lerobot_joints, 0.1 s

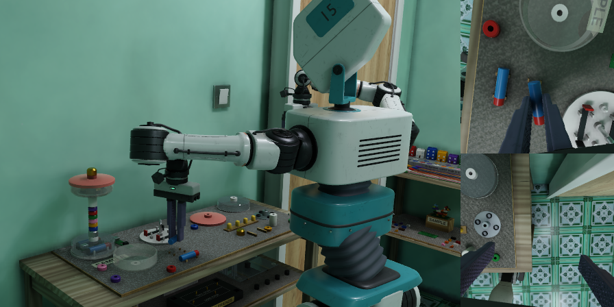R joints 112 46 -97 90 -75 99 -136, 490 -260 246, 0 0 -100, 0 -100 0, 128. L joints 106 72 -118 120 -92 76 -14, 374 332 59, 0 0 -100, 87 49 0, 16. Torso joints 364. Base. Camera -855 1059 621, 78 -58 -21, -59 -81 3
{"right_j1.pos": 111.9, "right_j2.pos": 46.1, "right_j3.pos": -96.7, "right_j4.pos": 89.6, "right_j5.pos": -74.8, "right_j6.pos": 99.2, "right_j7.pos": -136.2, "right_grip.pos": 100, "left_j1.pos": 105.6, "left_j2.pos": 72.3, "left_j3.pos": -117.9, "left_j4.pos": 120.0, "left_j5.pos": -92.4, "left_j6.pos": 76.4, "left_j7.pos": -14.1, "left_grip.pos": 13, "t1.pos": 363.7, "forward.pos": 0.0, "left.pos": 0.0, "turn_left.pos": 0.0}

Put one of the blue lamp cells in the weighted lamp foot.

{"right_j1.pos": 111.9, "right_j2.pos": 46.1, "right_j3.pos": -96.7, "right_j4.pos": 89.6, "right_j5.pos": -74.9, "right_j6.pos": 99.1, "right_j7.pos": -136.2, "right_grip.pos": 100, "left_j1.pos": 107.3, "left_j2.pos": 70.7, "left_j3.pos": -116.8, "left_j4.pos": 118.2, "left_j5.pos": -89.9, "left_j6.pos": 78.2, "left_j7.pos": 7.8, "left_grip.pos": 0, "t1.pos": 363.8, "forward.pos": -0.1, "left.pos": 0.0, "turn_left.pos": 0.0}
